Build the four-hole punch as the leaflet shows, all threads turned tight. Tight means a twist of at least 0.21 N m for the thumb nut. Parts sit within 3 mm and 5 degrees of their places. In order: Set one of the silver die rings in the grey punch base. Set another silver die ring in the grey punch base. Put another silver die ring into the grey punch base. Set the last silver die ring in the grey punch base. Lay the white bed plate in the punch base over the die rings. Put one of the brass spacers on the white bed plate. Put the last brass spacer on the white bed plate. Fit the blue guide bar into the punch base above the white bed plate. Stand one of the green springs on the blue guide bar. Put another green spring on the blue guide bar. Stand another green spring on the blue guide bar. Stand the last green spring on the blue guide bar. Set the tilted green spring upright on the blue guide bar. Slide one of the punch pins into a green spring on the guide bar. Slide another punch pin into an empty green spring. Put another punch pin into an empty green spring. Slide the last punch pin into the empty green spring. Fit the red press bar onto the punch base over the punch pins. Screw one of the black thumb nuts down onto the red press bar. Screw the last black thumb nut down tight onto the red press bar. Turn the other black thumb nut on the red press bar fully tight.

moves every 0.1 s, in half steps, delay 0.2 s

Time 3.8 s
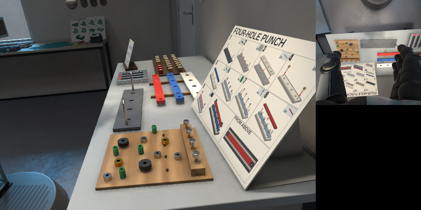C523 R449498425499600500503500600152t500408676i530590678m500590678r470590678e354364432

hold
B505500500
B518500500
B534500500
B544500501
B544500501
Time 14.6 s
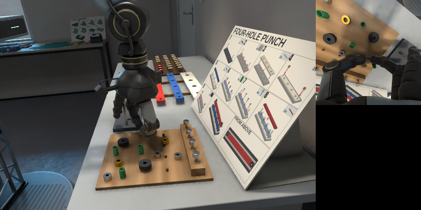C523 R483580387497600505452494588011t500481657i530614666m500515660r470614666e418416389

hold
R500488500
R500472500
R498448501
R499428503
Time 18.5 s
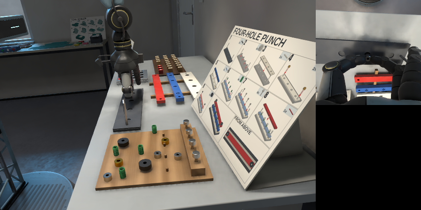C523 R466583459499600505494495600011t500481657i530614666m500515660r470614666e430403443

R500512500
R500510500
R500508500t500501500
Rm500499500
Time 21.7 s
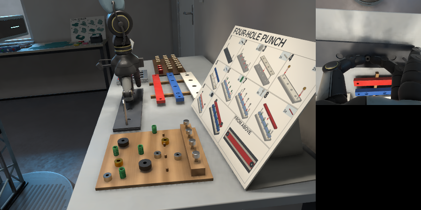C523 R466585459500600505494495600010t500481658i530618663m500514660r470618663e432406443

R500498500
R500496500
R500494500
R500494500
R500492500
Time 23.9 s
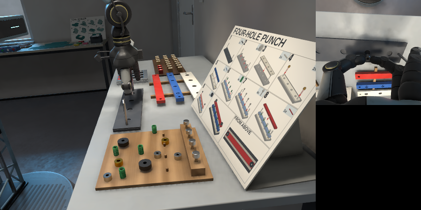C523 R466579459500600505494495600010t500481658i530618663m500514660r470618663e428401442

R500520500
R502514499
R500512500
R500510500t500502499i500499501m500498499r500499501
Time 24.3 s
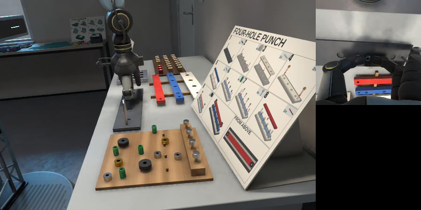C523 R466584459499600505494495600010t500481658i530618663m500514660r470618663e431405443

Rt500501500i500499500m500499500r500499500
Rt500499500i500501500m500500501r500501500
Ri500501499m500501500r500501499
Rt500498500i500500501r500500501
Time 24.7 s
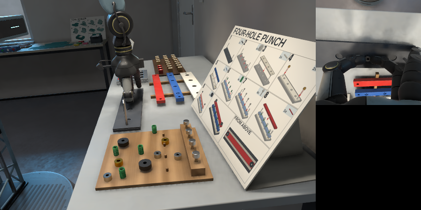C523 R466586459500600505494495600010t500481658i530617664m500514660r470617664e432407443

Rt500498500i500500501m500502500r500500501
Rt500496500i500500501m500504500r500500501
Rt500496500m500505500
Rt500498500i500504497r500504497
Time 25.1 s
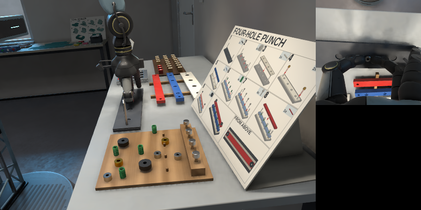C523 R466586459500600505494495600014t500479658i530617664m500516660r470617664e432407443

Ri500505496r500505496
Ri500505495r500505495
Rt500501500i500505496r500505496
hold
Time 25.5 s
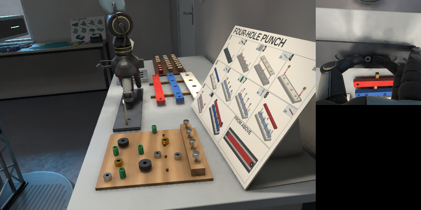C523 R466586459500600505494495600021t500476658i530620661m500520660r470620661e432407443

hold
R499486498i500501499r500501499
R499468498
R499442496500502500500e465454502
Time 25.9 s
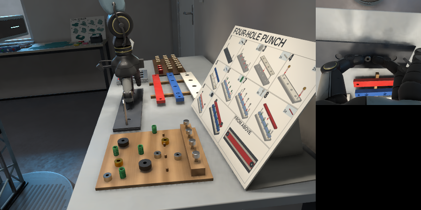C523 R466586459500600505494495600020t500477658i530624657m500520660r470624657e432407443

R499420490500506500500e451438498
R498410469500522500500e439432483
R499416443500538500500e439438470
R499436418501554502500
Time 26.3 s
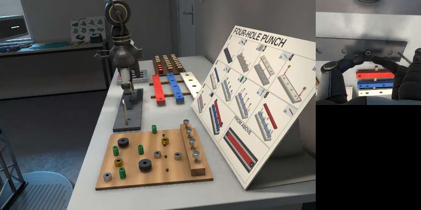C523 R466575458500600505496495600020t500477658i530625657m500520660r470625657e425397443

R500452401501566502500
R499462392501570502500
R497464393500572500500
R499468392500572500500
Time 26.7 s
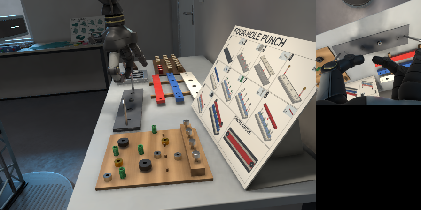C523 R466560442502600505534495594020t500477658i530625657m500520660r470625657e414387436

R499476392500572500500
R498486389500574500500
R497494387500574500500
R500504388498574501500
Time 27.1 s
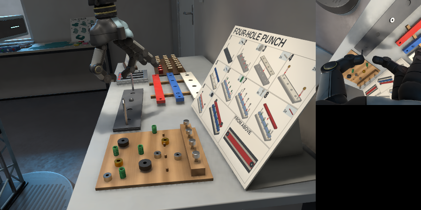C523 R466553416505600504582494557020t500477658i530625657m500520660r470625657e407383428

R498514391498574501500e523524488
R499526392500572500500e531534481
R499534392500570500500e535542473
R500542394498570501500
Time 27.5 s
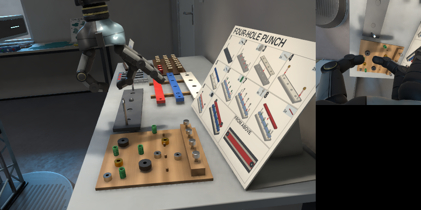C523 R466554394505600501599495511020t500477658i530625657m500520660r470625657e410386425

R499546399498568501500
R498546403499566498500
R498546403499564498500
R498542414498556501500
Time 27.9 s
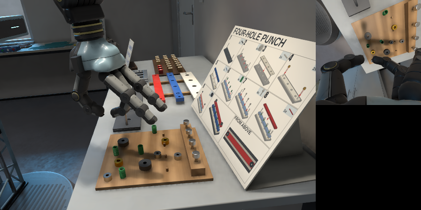C523 R466562372504600498591496459020t500477658i530625657m500520660r470625657e418396418

R500542432498546501500
R500542462497528499500
R499544485
R501532497
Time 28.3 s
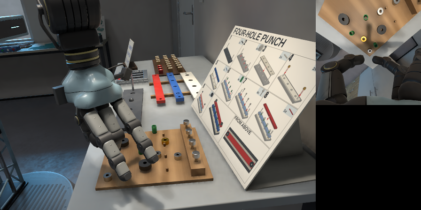C523 R465573352503600497563496423020t500477658i530625657m500520660r470625657e426411410

R501520502
R500508500500500500500
hold
hold
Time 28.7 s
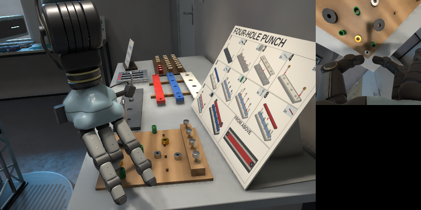C523 R466579351503600496562495422020t500477658i530625657m500520660r470625657e428414409

hold
hold
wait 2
R501512502
R501524504
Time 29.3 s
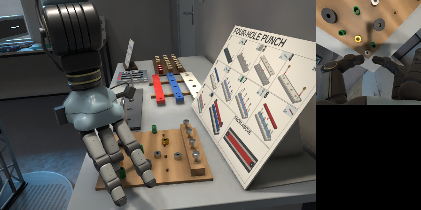C523 R465579351503600496562495422020t500477658i530625657m500520660r470625657e428414408

R501530502
R500528500
R500522500
R503514501
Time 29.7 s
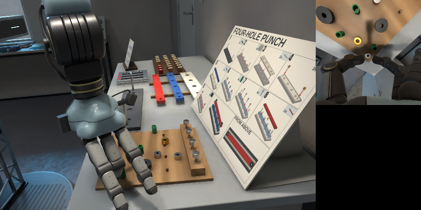C523 R465584351503600496562495422020t500477658i530625657m500520660r470625657e429417407

R503506501
hold
Rt500502500m500498500
Rt500505500m500495500
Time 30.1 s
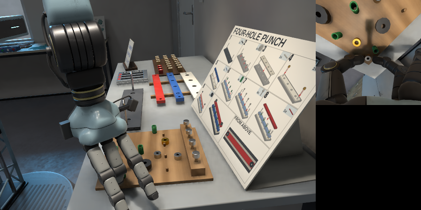C523 R466587351503600496562495422019t500478658i530625657m500520660r470625657e430420406

hold
Rt500504500m500495500
Rt500503500m500495500
Rt500499500m500498499
Rt500500499i500495504m500497498r500495504
R498502501i500493506r500493506
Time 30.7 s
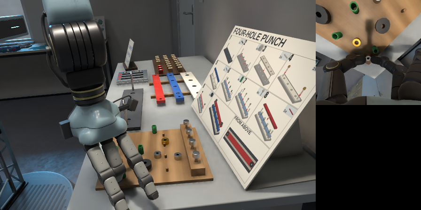C523 R466587351503600496562495422011t500482658i530625657m500516661r470625657e430419406

Rt500502499i500493506m500497499r500493506
Ri500492506r500492506
hold
Ri500495504r500495504
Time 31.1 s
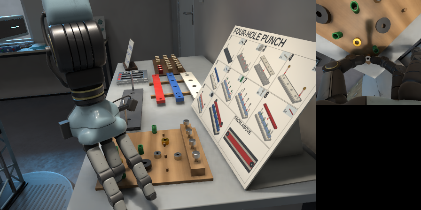C523 R466587351503600496562495422011t500481658i530618663m500515660r470618663e430419406

R500498500i500496503r500496503
R500496500
R500496500
R500494500
